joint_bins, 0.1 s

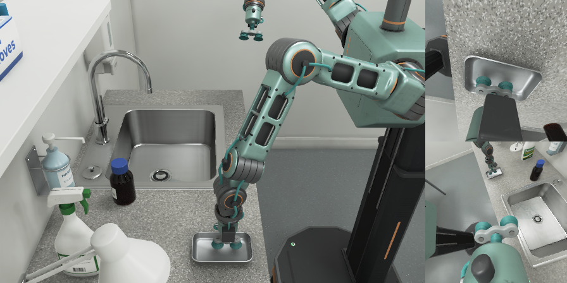R joints 142 56 60 124 34 -35 99, 443 -142 379, 11 70 -71, 99 -13 2, 40. L joints 115 10 -23 92 -18 -22 78, 535 426 27, 1 0 -100, 100 -1 1, 40. Torso joints 791. Camera 584 1135 861, -1 -82 -58, -100 1 1

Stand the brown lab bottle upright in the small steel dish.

128 128 128 128 128 128 128 255 134 126 130 135 128 142 127 255 128
